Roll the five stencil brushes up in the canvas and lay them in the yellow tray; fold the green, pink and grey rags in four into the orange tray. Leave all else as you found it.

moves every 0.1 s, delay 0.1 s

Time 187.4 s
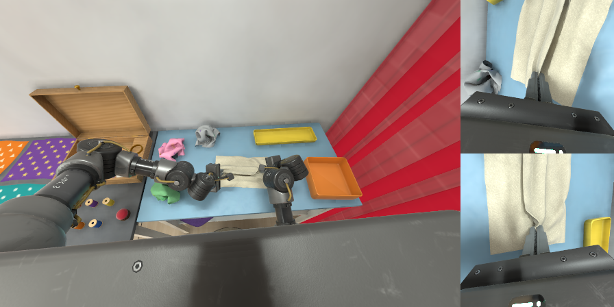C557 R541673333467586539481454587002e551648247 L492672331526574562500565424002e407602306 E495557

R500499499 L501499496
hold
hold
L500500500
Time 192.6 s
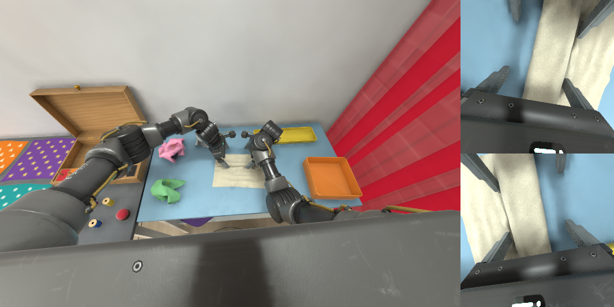C557 R523675352462593500499499600108e549638283 L499675353537593502501501400108e428596315 E495557

L500500497500500500497
R500500498500500500497 L500500498500500500497
R500500500500500500497 L500500500500500500497
R500500501 L500500502500500500497
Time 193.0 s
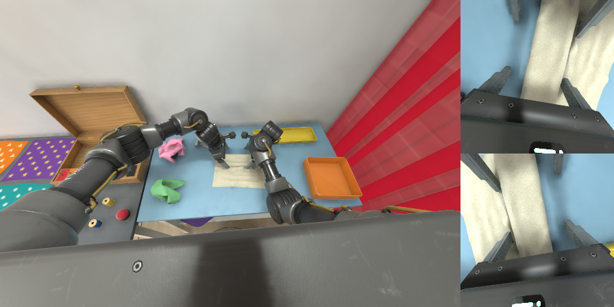C557 R523675352462593500500499600104e549638282 L499675351537593502501501400102e427597314 E495557

R500500503500500500497 L500500503500500500497
R500500503 L500500503500500500497
R500499504500500500497 L500500504500500500497
R500500504 L500500504500500500497
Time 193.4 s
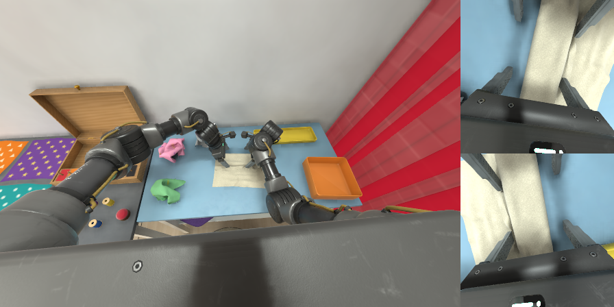C557 R523676352462593500499500600099e549638283 L499675352537593502501501400096e428596315 E495557

R500500505500500500497 L500500504500500500497
R500500505 L500500504500500500497
R499500505501500500497 L499500505500500500497
R499500504 L499500505500500500497
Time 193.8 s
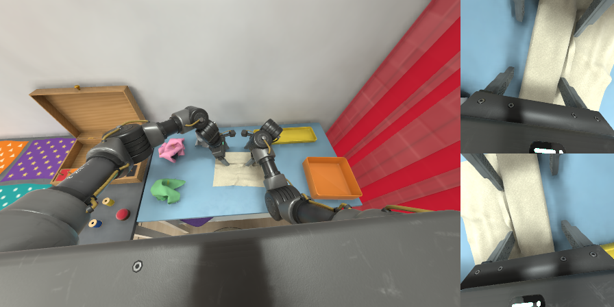C557 R523675354462593500499500600093e548637285 L499675354537593501501501400090e429596315 E495557

R500500504500500500497 L500500505501500500497
R500500505 L500500504501500500497
R500500504500500500497 L500500504500500500497
R500500503 L499500503500500500497
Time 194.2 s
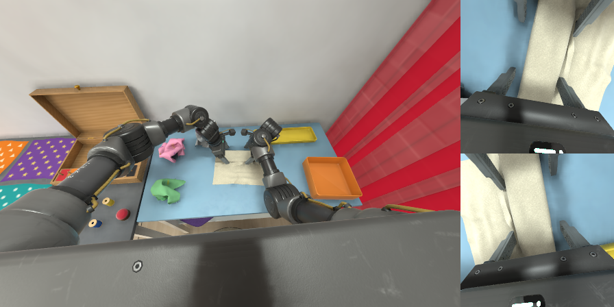C557 R523675356462593500499500600087e546636286 L499675356537593502501502400084e430595316 E495557

R500500502500500500497 L500500502500500500497
L500500501500500500497
R500500500500500500497 L500500500500500500497
L500500500500500500497
